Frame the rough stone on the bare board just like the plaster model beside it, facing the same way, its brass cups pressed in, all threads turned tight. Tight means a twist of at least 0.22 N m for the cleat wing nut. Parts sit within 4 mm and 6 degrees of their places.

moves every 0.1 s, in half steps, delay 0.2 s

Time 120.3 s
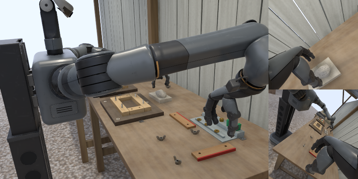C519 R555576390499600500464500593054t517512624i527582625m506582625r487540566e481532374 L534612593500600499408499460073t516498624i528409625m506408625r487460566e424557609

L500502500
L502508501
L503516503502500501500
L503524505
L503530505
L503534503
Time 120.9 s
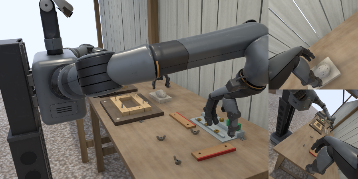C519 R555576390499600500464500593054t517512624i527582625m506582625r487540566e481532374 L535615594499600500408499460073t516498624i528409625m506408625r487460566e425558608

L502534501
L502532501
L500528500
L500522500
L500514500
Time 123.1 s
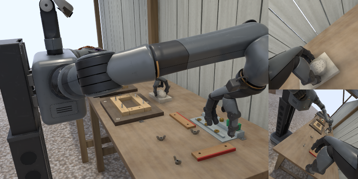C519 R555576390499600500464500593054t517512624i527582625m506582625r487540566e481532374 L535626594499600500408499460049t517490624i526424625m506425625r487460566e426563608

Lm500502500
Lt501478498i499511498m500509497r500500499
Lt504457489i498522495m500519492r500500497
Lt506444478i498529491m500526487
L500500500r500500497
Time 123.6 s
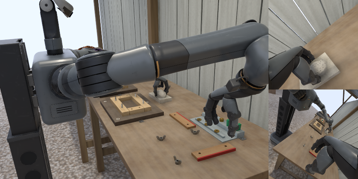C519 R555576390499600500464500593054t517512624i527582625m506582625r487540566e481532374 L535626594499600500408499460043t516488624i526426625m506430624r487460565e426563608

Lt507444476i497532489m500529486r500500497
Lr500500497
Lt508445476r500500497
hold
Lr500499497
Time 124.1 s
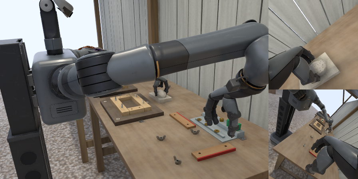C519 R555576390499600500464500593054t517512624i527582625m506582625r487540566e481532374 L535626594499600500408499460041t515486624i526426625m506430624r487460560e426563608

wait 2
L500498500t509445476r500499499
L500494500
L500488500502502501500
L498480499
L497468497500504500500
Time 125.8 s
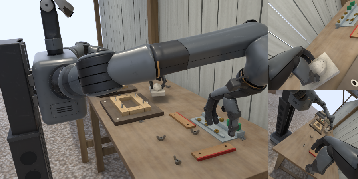C519 R555576390499600500464500593054t517512624i527582625m506582625r487540566e481532374 L529613590499600501400499502041t515486624i526426625m506430625r487458557e416551610

L477474486502538501500
L477474486500538500500
L479476485500538500500
L477476486500538500500
L477478486500538500500
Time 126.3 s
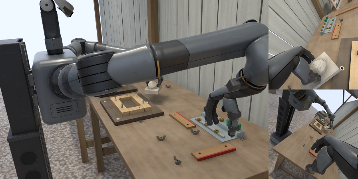C519 R555576390499600500464500593054t517512624i527582625m506582625r487540566e481532374 L523608586500600501407499537041t518487624i526426625m506431625r486457557e413548610

L479482488502536501500
L477486486502536501500t506444475
L477488486500538500500
L477490486500538500500
L479492485500538500500
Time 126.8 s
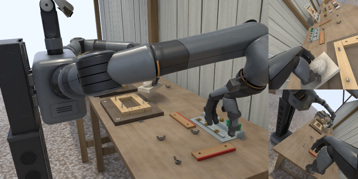C519 R555576390499600500464500593054t517512624i527582625m506582625r487540566e481532374 L517605583500600501426500567041t518487624i526426625m506431625r486457557e413547610

L477494486502538501500
L477494486502538501500
L477494486500536500500e511498499
L477492486500536500500
L477492486500538500500
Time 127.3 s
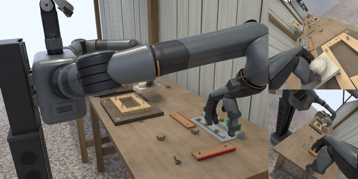C519 R555576390499600500464500593054t517512624i527582625m506582625r487540566e481532374 L511604579500600500455500589041t518487624i526426625m506431625r486457557e415549610

L479494485500538500500
L479494485502536501500t505444476
L477494486502536501500
L477494486500538500500
L477494486500538500500
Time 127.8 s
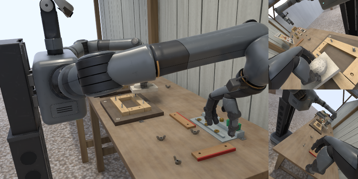C519 R555576390499600500464500593054t517512624i527582625m506582625r487540566e481532374 L505604576500600500489500599041t517487624i526426625m506430625r486457557e419551609

L479494485500536500500
L479492485500536500500
L477492486500538500500e515498497
L477494486500538500500e515496497
L477494486502536501500
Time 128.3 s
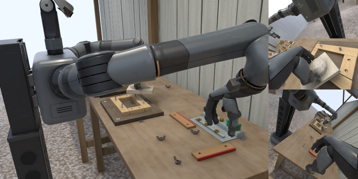C519 R555576390499600500464500593054t517512624i527582625m506582625r487540566e481532374 L500604572501600499525501597041t516487624i526427625m506430625r486457557e423553609

L479494485500536500500
L479494485500538500500
L477494486500538500500
L479494488501536498500
L479494485500536500500
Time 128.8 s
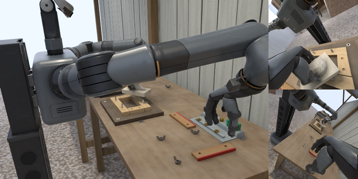C519 R555576390499600500464500593054t517512624i527582625m506582625r487540566e481532374 L494604569500600499558501581041t516487624i526427625m506430625r486457557e427554608

L477492486502538501500
L477494486500538500500
L480496486500534500500e510496498
L482500487500532500500e510488498
L483506489500528500500e510484498
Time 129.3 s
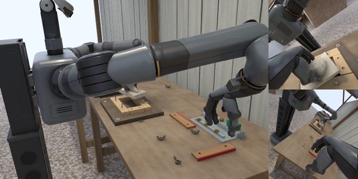C519 R555576390499600500464500593054t517512624i527582625m506582625r487540566e481532374 L488604565500600499583501556041t516486624i526427625m506430625r486457557e430555607

L486510491500522500500e504492498
L489514494500514500500e501498498
L493516496500508500500e506494499
L496514499e503492500
L498508499501502498500e503494500
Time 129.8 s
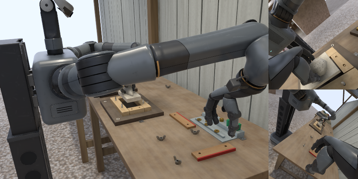C519 R555576390499600500464500593054t517512624i527582625m506582625r487540566e481532374 L484608563499600499593501537041t516486624i526427625m506430625r486457557e431553607

L498502499e500496500
L498498499t509444475e500496500
Le500494500
hold
hold
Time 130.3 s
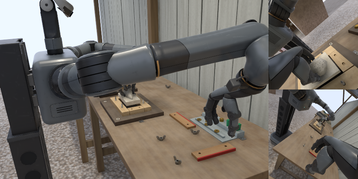C519 R555576390499600500464500593054t517512624i527582625m506582625r487540566e481532374 L484611563499600500593501535041t516487624i526427625m506430625r486457557e432552607

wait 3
L498492499
hold
hold
L498494499
hold
L498494499498500499500
L498496499
L500500500496502499500
L500504500493502499500
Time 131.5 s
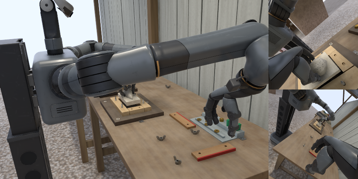C519 R555576390499600500464500593054t517512624i527582625m506582625r487540566e481532374 L484611563500600499593501536041t517487624i526426625m506430625r486457557e431552607

L499510502
L499516502498500499500
L498518499
L498518499
L498516499
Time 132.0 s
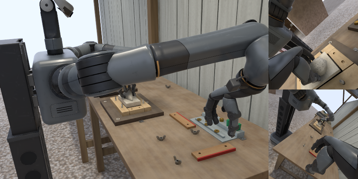C519 R555576390499600500464500593054t517512624i527582625m506582625r487540566e481532374 L484615563500600496594501535041t517487624i526426625m506430625r486457557e431554607

L500512500
L498506499
L498500499
hold
hold
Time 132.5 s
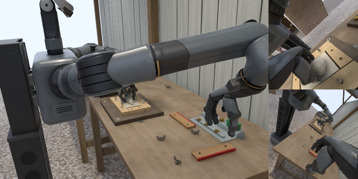C519 R555576390499600500464500593054t517512624i527582625m506582625r487540566e481532374 L484620563500600495594501535041t517487624i526426625m506430625r486457557e431556607

Lt506444475
hold
hold
Rt500499500i500501500m500499500
Rt500494501i501507501m500489496
Rt500486501i502515501m500471480
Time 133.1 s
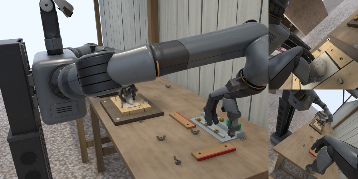C519 R555576390499600500464500593054t517512624i527582625m506582625r487540566e481532374 L484620563500600496594501535041t516487624i526427625m506430625r486457557e431556607

Rt500480499i502519499m500466462
Rt500482497i501515498m500477459
Rm500491476
Rm500497491
Rm500500495
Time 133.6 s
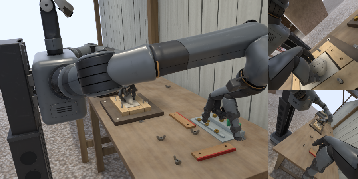C519 R555576390499600500464500593069t517488622i529604624m506544580r487540566e481532374 L484620563500600496594501535041t515487624i526427625m506430625r486457557e431556607

hold
R500500500t500505502i499495501 L500502500t504469493i499516496m500515494
R500500503500502500500t500511502i499489501 L500500500t501500500i500501500m500501500
R505502509500506500500t500511501i499490500 Lt500501500i500499500m500499500
R513504522500512500500t500510501i499493499 Lt500501500i500498500m500498500
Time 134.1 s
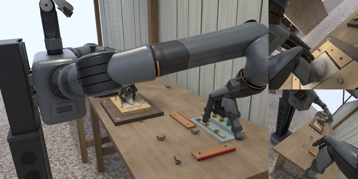C519 R555576390499600500465500594062t517492623i528597626m506544575r487540566e481532374 L484620563500600496594501535043t516488624i526426625m506430625r486457557e431556607

R520506535500520500500t500511500i499493499 Li500498500m500498500
R527508546500528500500t500512500i499490500 L500498500t500501500i500498500m500498500
R530510554500532500500t500507500i500501500 L497490500t501503499i501492500m500492499r500501504
R534514559501536498500t500507500i499492500m500500499r500500499 L497482500t501505499i501488500m500488499r500501505
R535516561500536497500t500499500i500498500m500499500r500500501 L500472500t501508500i501485500m500485500r500501505
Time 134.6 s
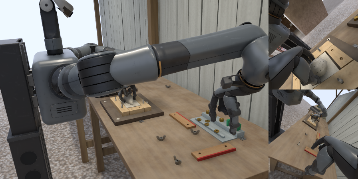C519 R561579400499600500485500599039t517509624i527585625m506544575r487540566e482532374 L484619563501600495594501535051t516491623i526422625m506425625r486457558e431556607

R535516561501536498500t500502500i500497500r500500501 L500462500t500505501i501491500m500489500r500501505
R537516559501536498500t500505499i499494499r500501500 L499458502i500497500r500501504
R537518559500536500500t501519498i499481497m500500497r500500497 L498456506500496500500t500499500i500502500r500501503
R535520561500536500500t499500500i500501500m500501500r500499500 L494458516500490500500r500501502e481472505
R534522559500536497500t500494501i501507501r500500501 L488464529500484500500
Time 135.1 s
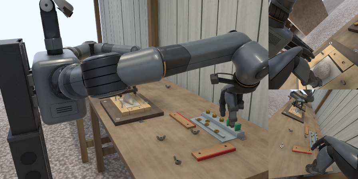C519 R571584417499600500520500598024t517518623i526573624m506543574r487541566e485533375 L484609563501600496593501536072t516498624i528409625m506410625r487459565e430552607

R534522559500536497500i501510501m500500502 L483470543499476502500
R534524562501538498500t500496500 L481472554499468502500
R535526561501538498500 L481474560502466501500
R537528559498536499500 L479474563502464501500
R537530559498536499500 L477474562502464501500
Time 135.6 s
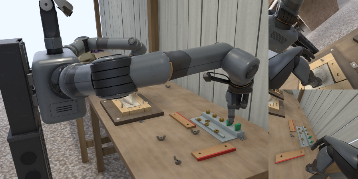C519 R581590433499600500552500585034t517512624i527580625m506544575r487541567e490535377 L480600576501600496582501558070t516497623i527410625m506410625r487460566e418545609

R535530561500536497500 L477476562502464501500
R537530559500536497500 L477476562502464501500
R537532559501536498500 L479474563500464500500
R537536559501538498500 L479474563500464500500
R535536558500538497500e541516542 L480476561502464501500
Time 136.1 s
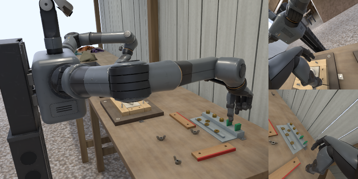C519 R591599450499600500578501563034t517512624i527580625m506544575r487541567e499540384 L474593593502600497557501582070t516497623i527410625m506410625r487460566e404538608

R535536561500536497500e543520549 L477476562502464501500e469482490
R537536559498536499500 L477474562502464501500
R536538556498536499500 L480474561502464501500
R533538554498534499500 L477476562499464502500
R528534547498530499500 L477476562499464502500
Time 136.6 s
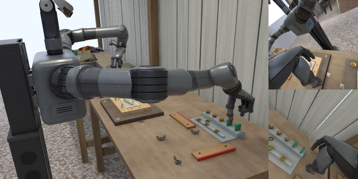C519 R600609466499600500594501533034t517512624i527581625m506544575r487541567e511547398 L468586611501600499525500597070t516497623i527410625m506410625r487460566e395534606

R522526534500522497500 L479476563502464501500
R513518522501514498500 L477476562502464501500
R506510508500508500500 L477476559502464501500
R503504503 L478478560502466501500
L480480559500466500500
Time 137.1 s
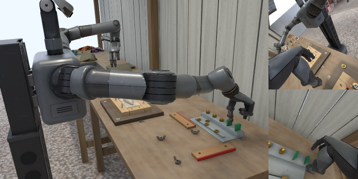C519 R606616475499600500599501515034t517512624i527581625m506544575r487541567e517553408 L462580628500600500490500599070t516497623i527410625m506410625r487460566e391532604

L483484551500470500500
L486488538502478501500
L491492526502486501500
L496496515500492500500
L499498504500496500500
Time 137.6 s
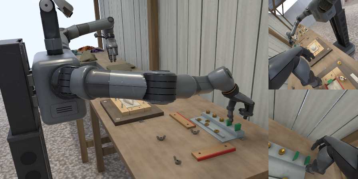C519 R606616475499600500599501515034t517512624i527581625m506544575r487541567e517553408 L457576641500600500466500594070t516497623i527410625m506410625r487460566e391532604

hold
hold
R500502497t500504500i500497500
R500506497t500506500i499495500 L500500500
R500514497i499495500
R501522496t500504500i499495500
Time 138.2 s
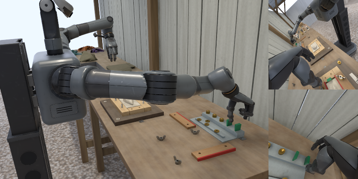C519 R606616474499600500599501515031t517514624i526579625m506544575r487541567e517553408 L457576641500600500464500593070t516497623i527410625m506410625r487460566e391532604

R501526496500500497500t500504500i499494500
R500526497t500504500i499494500
R500524500500500500500t500504500i499494500
R500520500t500505500i499494500
R500512500t500505500i499494500
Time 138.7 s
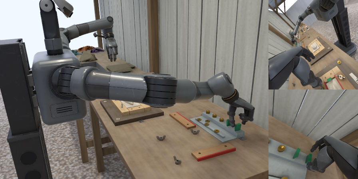C519 R606622474500600500599500515020t517520624i526570625m506544575r487541567e517556408 L457576641500600500464500593070t516497623i527410625m506410625r487460566e391532604

Rt500505500i499494500
Rt500505500i499494500
Rt500505499i499494498m500500499
Rt502516496i499484494m500500497r500500498
Rt503526491i498476489r500500497
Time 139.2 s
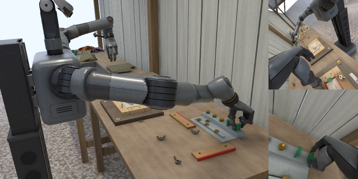C519 R606624474500600500599500515012t517525624i525563626m506544575r487541567e517557409 L457576641500600500464500593070t516497623i527410625m506410625r487460566e391532604

R500500500t504529489i498473487m500500497r500500497
Rt504530490i498472487m500500497r500500497
Rt505529490m500500497r500500497
R500498500m500500497r500500497
R500492500m500500497r500500497
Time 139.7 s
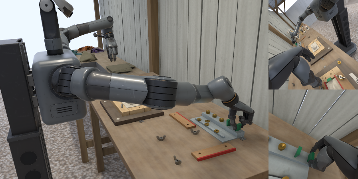C519 R606624474500600500599500515009t515527623i525562625m506544571r487541563e517557409 L457576641500600500464500593070t516497623i527410625m506410625r487460566e391532604

R500486500
R498476499m500500497r500501497
R496464502e499476494
R485452508m500500497
R472448515t508529490m500501498r500501499
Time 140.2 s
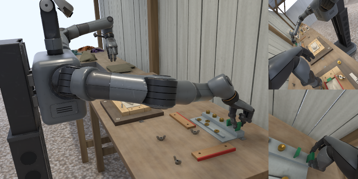C519 R606621474500600500599500515009t514527623i525561625m506544566r487541558e517554408 L457576641500600500464500593070t516497623i527410625m506410625r487460566e391532604

R453450528
R437456538
R423470548
R415482552
R411490554e498486499
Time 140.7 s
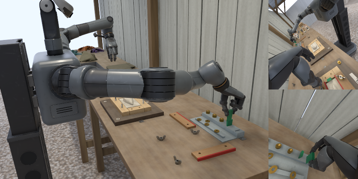C519 R594608481501600500599499515009t513527623i525561625m506545564r486542557e515548404 L457576641500600500464500593070t516497623i527410625m506410625r487460566e391532604

R411492554t510529490
R411492554
R413492555
R411492556
R411494554
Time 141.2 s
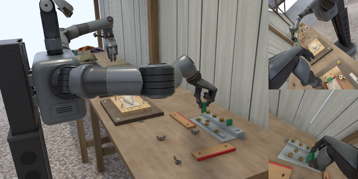C519 R569605496501600500599499515010t515527624i525561625m506545564r486542557e515547406 L457576641500600500464500593070t516497623i527410625m506410625r487460566e391532604

R411494554e513496537
R411492554
R413492555
R413492555
R411492554
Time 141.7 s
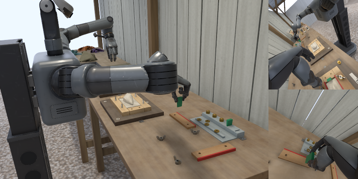C519 R545603511500600500599500515010t516527624i525561625m506545564r486542557e519547417 L457576641500600500464500593070t516497623i527410625m506410625r487460566e391532604

R410494555e512500570
R413494555e508496575
R411492554e504496576
R410492552500500503500
R413492555e493496583
